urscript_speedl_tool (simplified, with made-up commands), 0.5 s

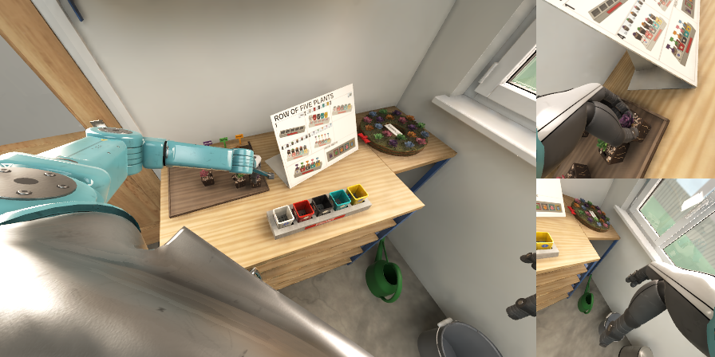R 429 362 61, 0 100 0, 77 0 64, 96, tips 15 -12 123, 21 106 124, 4 106 125. L -49 591 475, 0 100 0, -11 0 -99, 15, tips 15 -29 124, 21 -62 125, 4 -55 125. Base. Head 32 52. Camera 655, 0 78 62, 100 0 0

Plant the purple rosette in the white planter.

right: speedl(in_tool([0.000, 0.000, 0.000, 0.00, 0.00, 0.00]), a=5)
right: rq_move(0)
right: set_thumb([0.000, 0.000, 0.000])
right: set_index([0.000, 0.000, 0.000])
right: set_middle([0.000, 0.000, 0.000])
left: speedl(in_tool([0.022, 0.029, -0.162, 0.00, -0.01, -0.03]), a=5)
left: rq_move(254)
left: set_thumb([0.000, 0.000, 0.000])
left: set_index([0.000, 0.000, 0.000])
left: set_middle([0.000, 0.000, 0.000])
set_base([0.000, 0.000, 0.000])
set_head([0.00, 0.00])
